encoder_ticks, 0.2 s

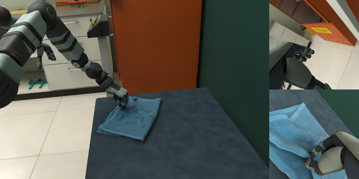R joints 121 -3 -11 102 28 -12 74, 483 -393 35, 1 -3 -100, 9 -100 3, 0, tips 13 31 103, 14 46 104, 6 37 53, -8 35 48. L joints 137 -5 69 101 67 -6 15, 465 -58 227, 0 0 -100, -100 0 0, 81, tips 13 10 103, 18 -89 104, 3 -89 105, -11 -90 102. Torso joints 516. Camera -308 -758 581, 82 31 -48, 32 -94 -7
3426,2015,1926,3206,2371,1913,2896,0,13,31,103,14,46,104,6,37,53,-8,35,48,3607,1996,2829,3196,2805,1983,2215,81,13,10,103,18,-89,104,3,-89,105,-11,-90,102,516

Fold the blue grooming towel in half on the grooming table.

3438,2010,1929,3213,2373,1906,2895,0,14,39,100,15,39,101,6,37,53,-8,36,47,3607,1996,2829,3195,2805,1983,2215,81,13,10,103,18,-89,104,3,-89,105,-11,-90,102,516
